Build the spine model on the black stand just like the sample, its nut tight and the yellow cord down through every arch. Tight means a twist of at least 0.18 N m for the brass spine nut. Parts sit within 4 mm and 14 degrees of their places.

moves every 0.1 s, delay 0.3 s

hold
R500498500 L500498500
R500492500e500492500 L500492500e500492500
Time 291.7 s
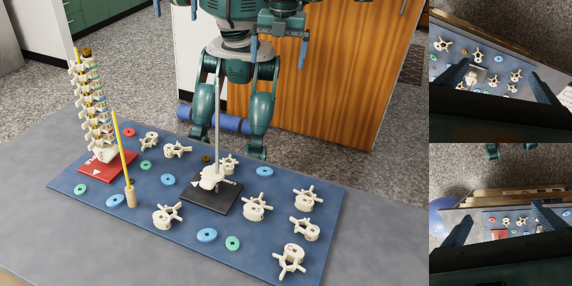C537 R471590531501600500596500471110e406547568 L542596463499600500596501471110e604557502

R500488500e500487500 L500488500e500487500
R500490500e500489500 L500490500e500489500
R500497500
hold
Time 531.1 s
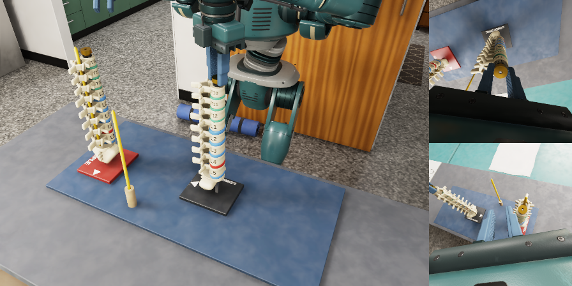C537 R437562459504569428400500495021e403564553 L503584417500600500554500416024e573551433

L500500500500501500500
R501502498 L500500500500501500510
R503508488500504500500
R506516476500508500500 L500498500
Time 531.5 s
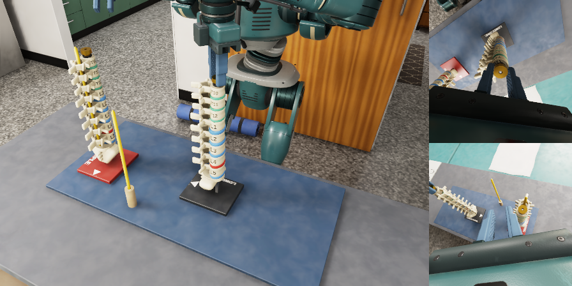C537 R437562459504569428400500495021e403564553 L503584417500600500538500408025e573551433

R509523467500510500500 L501485500e499488504
R512527464500510500500 L501472500500499500500e495483506
R514528464500509500500 L503472502501494499500e495485506
R514530465500508500500 L506482505501489498500e500485506
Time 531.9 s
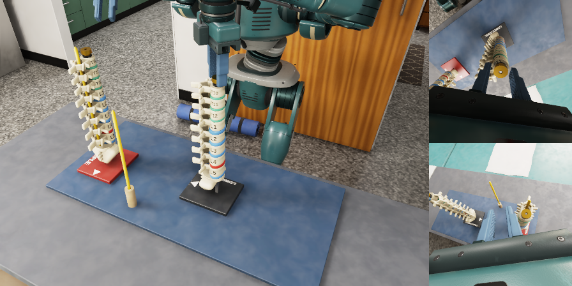C537 R439568450497569428400500505021e404564545 L503582417500600500537500407035e573550434

R513531464500507500500 L509493506501485497500e505486505
R512531466500505500500 L510501507502482497500e508493502
R509533466499503501500 L510505508502482497500e508496501
R504533466499502501500 L509506508502482497500e509492503
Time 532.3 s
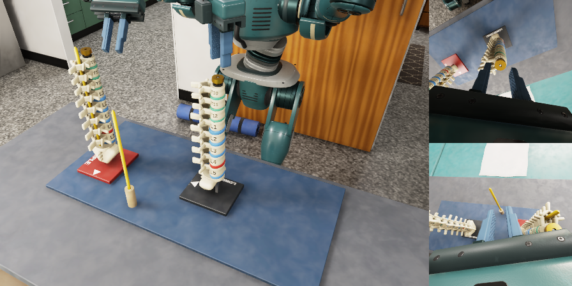C537 R445581434488570430401500517021e408566529 L506573419502600501551500414035e573543436

R500527471500501500500 L508505508503482497500e508493503
R497520479 L508504508503482497500
R497511488 L508505508503482498500
R498503496 L508505508503482498500
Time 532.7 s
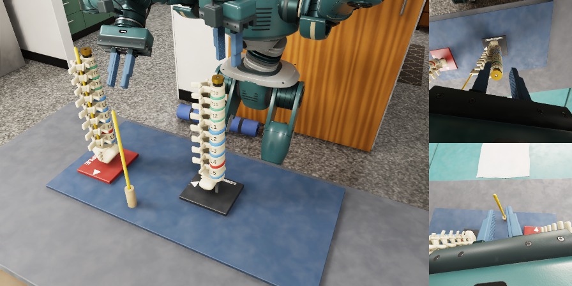C537 R448595420485570430402500521021e414571519 L510575422506600506572500431035e576540437

L507504508504483498500
R500500501 L506504507504483498500
L505504507504482498500
L504504507505482498500
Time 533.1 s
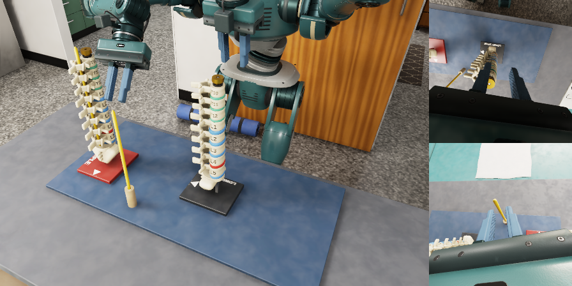C537 R447598417485570430402500521021e414573517 L513578426506599513588500453035e580541437

L504504506505483498500e506500500
L503503506505483499500e508499501
L502502506506482500500
L502502505506482500500
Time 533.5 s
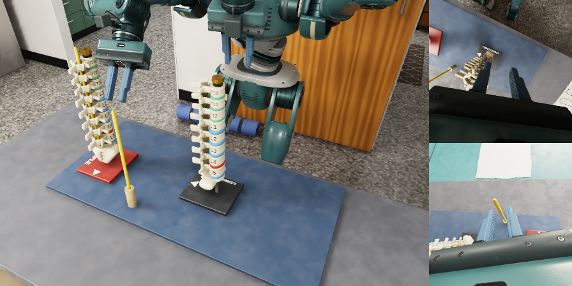C537 R447598417485570430402500521021e414573517 L515579429505598521598500478035e582542436

L501501504506483500500
L500500504506483500500
L500500503507483501500
L500499501507483502500
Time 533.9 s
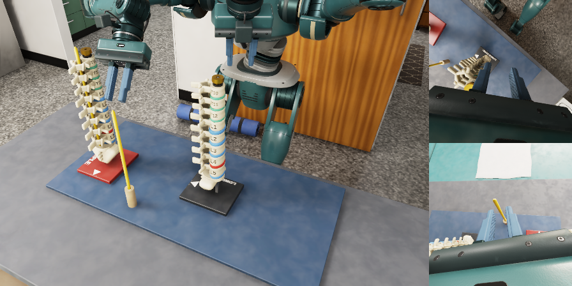C537 R447598417485570430402500521021e414573517 L516580431499596529600500502035e586542436

L500497500507484502500
L499496499507484502500e511500501
L499495497507483503500
L499493495507483504500
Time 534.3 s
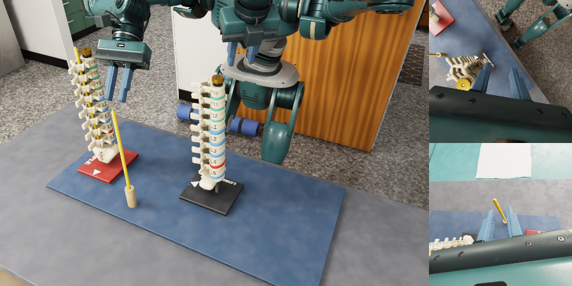C537 R447598417485570430402500521021e414573517 L516580432488592538595500530035e591545436

L500491493507484504500
L501489491508484504500
L503488489507484505500
L505487487506484506500
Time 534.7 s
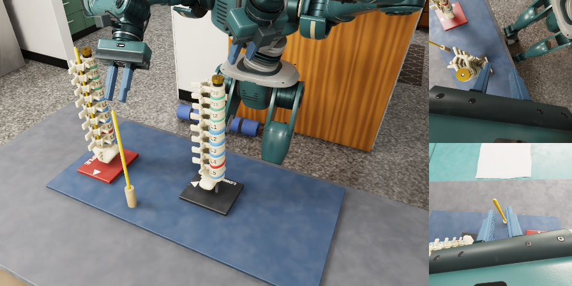C537 R447598417485570430402500521021e414573517 L515577430475587543586500550035e595545436

L508485486506484506500
L509484485506483506500
L511483483505483506500
L513483482504484506500
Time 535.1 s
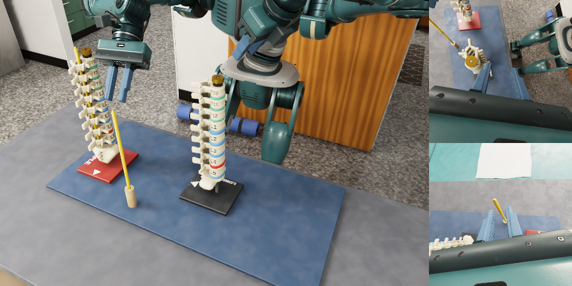C537 R447598417485570430402500521021e414573517 L518571424455579543569500572035e604547437

L513485484503486505500
L511489488502489504500
L506494493501494503500
L502498498
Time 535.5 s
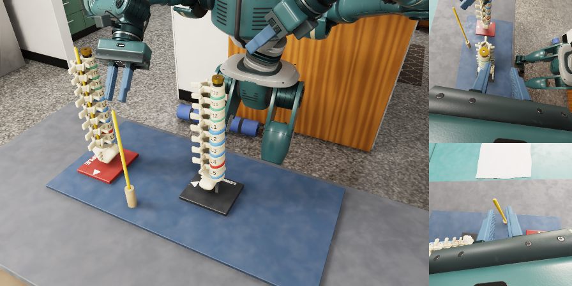C537 R447598417485570430402500521021e414573517 L522564418441572536552500585035e610549439

hold
hold
R500503490
R500507480 L500500500
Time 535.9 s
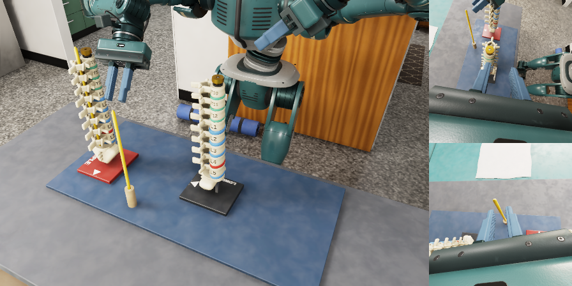C537 R447598417485570430402500521021e414573517 L524562415436569533546500589035e615550441

R500509477
R500507480
R500503488
hold
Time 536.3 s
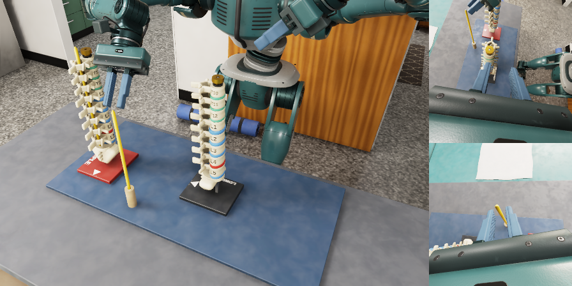C537 R447600410485570430402500521021e417574513 L524562415436569533546500589035e615550441

hold
hold
R500500500500501500479
hold
hold
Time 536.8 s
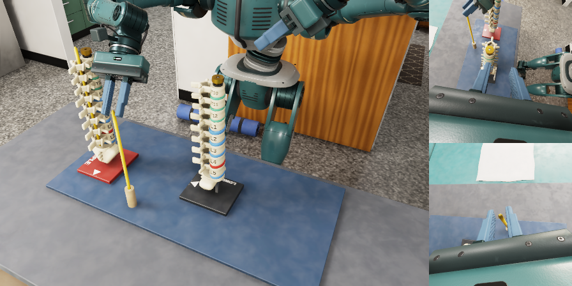C537 R447601407485570430402500521021e419574511 L524562415436569533546500589035e614550441

hold
hold
hold
R500492500
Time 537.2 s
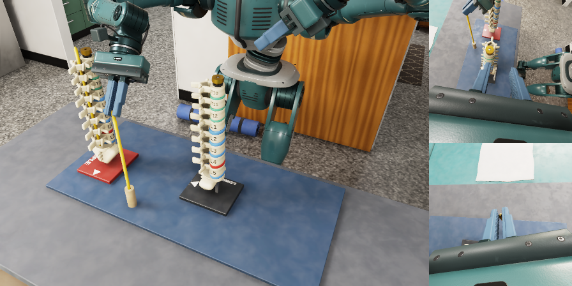C537 R447601407484570430402500521007e419574511 L524562415436569533546500589035e614550441

R500479500
R500468500
R501463500
R503459501500499500500
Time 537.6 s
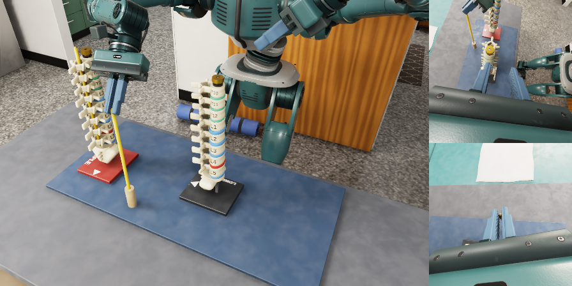C537 R447599407484570430402500521007e419574510 L524562415436569533546500589035e614550441

R506454503e506475498
R512451505499498500500e508472497
R519452507500497500500
R522452508500497500500
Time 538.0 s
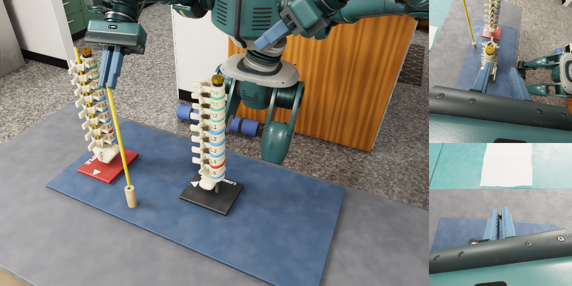C537 R448579408485570430402500521007e422563509 L524562415436569533546500589035e614550441

R520451507500498500500
R519451506500498500500
R518450505500498500500
R518450505
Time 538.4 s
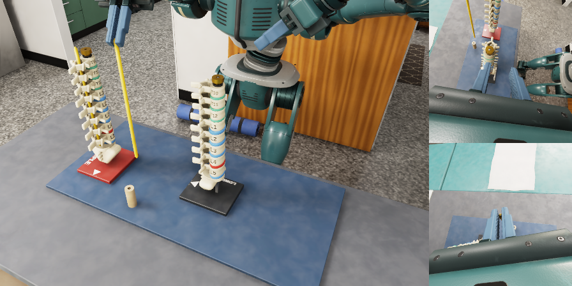C537 R456557411488570429401500517007e427552507 L524562415436569533546500589035e614550441

R518450505500499500500
R519450505499498500500
R521451505499498500500
R525452506500497500500
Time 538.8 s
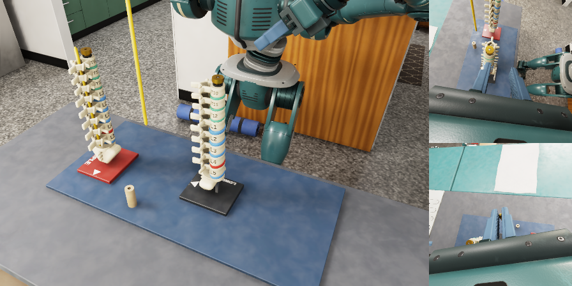C537 R464535413490570429401500514007e437539505 L524562415436569533546500589035e614550441

R529455506500496500500
R535462506499495500500
R543471507499493500500
R544483507500491501500
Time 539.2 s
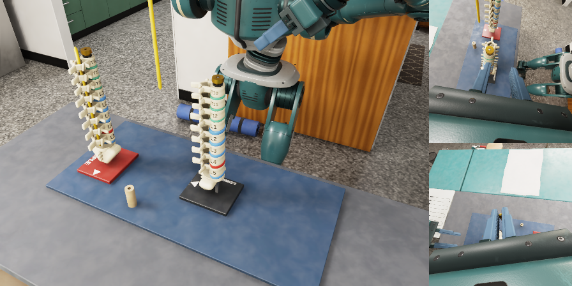C537 R473517415493570429401500510007e449529504 L524562415436569533546500589035e614550441

R540495506500491501500
R527502504500494500500
R512502502
R502501500500499499500
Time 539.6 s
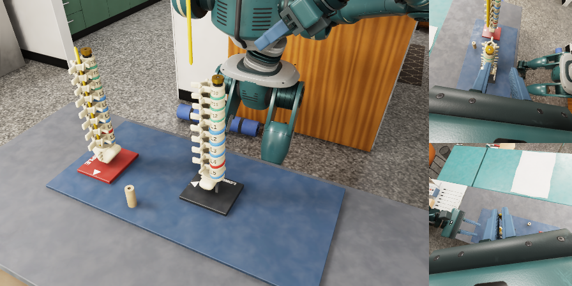C537 R493507418501570428400499498007e467521504 L525562415436569533546500589035e614550441

R500500500
hold
R500505500
R500514499
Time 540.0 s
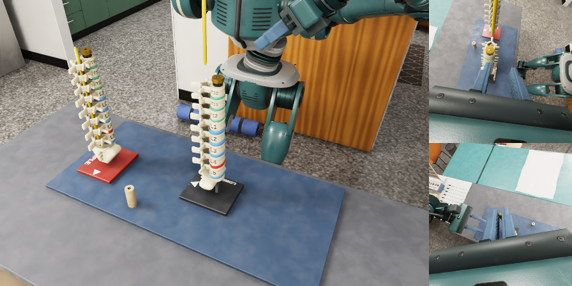C537 R496507418504570428400500495007e467521504 L524562415436569533546500589035e614550441

R500520499
R500519499
R500518500500500500500
R500519500
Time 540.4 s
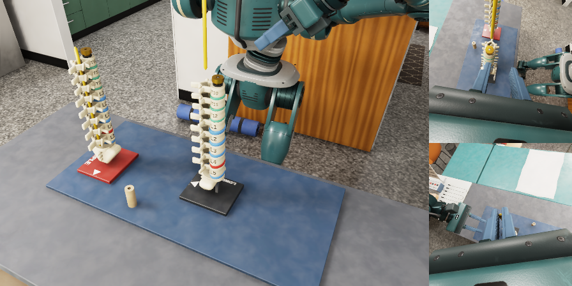C537 R496512418503569428400500495007e461524503 L524562415436569533546500589035e614550441

R500522500
R500524500
R500528500
R500535500
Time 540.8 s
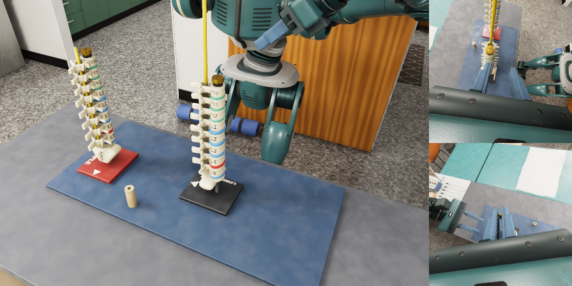C537 R496521418503569428400500495007e454529502 L524562415436569533546500589035e614550441

R500540500
R500542500
R500543500
R500543500
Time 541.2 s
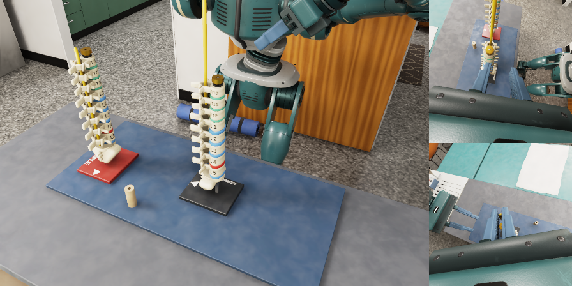C537 R497535418503569428400500495007e446536500 L524562415436569533546500589035e614550441

R500543500
R500544500
R500543499
R500542500
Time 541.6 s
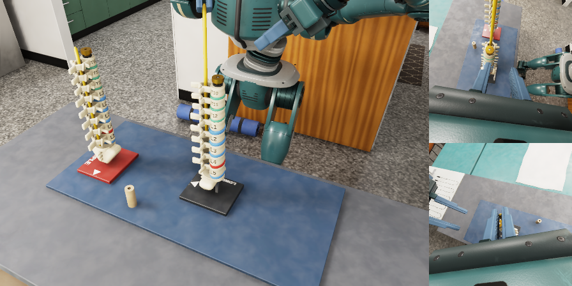C537 R497554418504569428400500495007e439546499 L524562415436569533546500589035e614550441

R500539500
R501534499
R502526499
R502517500
